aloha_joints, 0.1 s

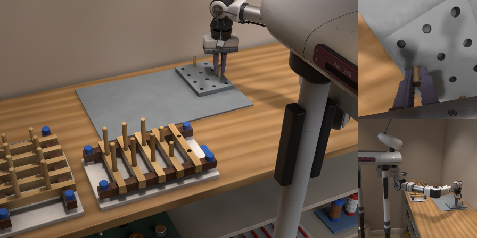R joints 46 89 -88 84 -92 91 -127, 823 -45 51, 0 0 -100, 27 96 0, 11. Torso joints 654. Base. Camera -469 652 855, 76 -32 -57, -39 -92 0
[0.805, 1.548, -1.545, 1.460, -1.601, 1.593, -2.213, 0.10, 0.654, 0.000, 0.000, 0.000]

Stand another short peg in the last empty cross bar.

[0.805, 1.559, -1.536, 1.460, -1.591, 1.603, -2.213, 0.00, 0.654, 0.000, 0.000, 0.000]
